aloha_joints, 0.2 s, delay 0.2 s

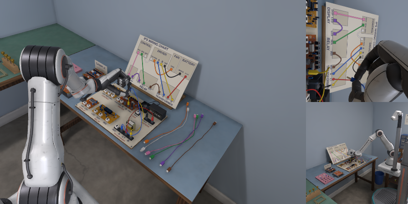R joints -43 29 113 -129 70 65, 674 248 976, 58 -67 -47, 81 52 27, 0, tips 24 54 155, 26 77 157, 9 63 90, -14 61 80, -32 59 72. Torso joints 502. Base. Camera -9 -363 1719, 62 42 -66, 63 -77 11
[-0.756, 0.508, 1.967, -2.258, 1.226, 1.127, 0.00, 0.024, 0.054, 0.155, 0.026, 0.077, 0.157, 0.009, 0.063, 0.090, -0.014, 0.061, 0.080, -0.032, 0.059, 0.072, 0.502, 0.000, 0.000, 0.000]

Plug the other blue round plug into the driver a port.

[-0.774, 0.575, 1.960, -2.391, 1.177, 1.003, 0.00, 0.030, 0.080, 0.139, 0.032, 0.052, 0.140, 0.009, 0.064, 0.090, -0.014, 0.061, 0.080, -0.031, 0.059, 0.072, 0.502, 0.000, 0.000, 0.000]
